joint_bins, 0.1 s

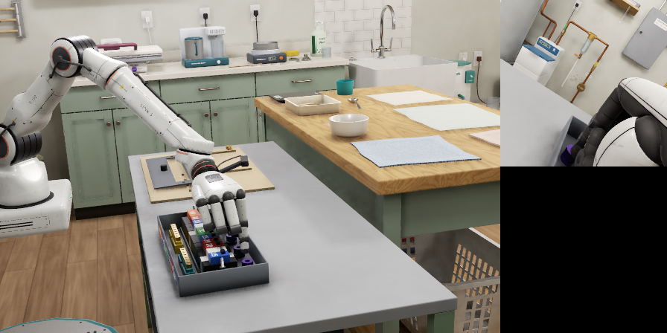R joints 39 41 89 -108 43 116, 589 -611 54, 13 -43 -89, 5 -90 44, 0, tips 30 62 114, 25 64 175, 9 62 105, -14 57 94, -32 55 85. Torso joints 405. Base. Camera 339 -1883 605, 20 94 -27, 97 -23 -5

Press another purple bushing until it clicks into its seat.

124 123 136 126 132 132 0 128 128 128 128 128 128 128 128 128 128 128 128 128 128 128 128 128 128 128
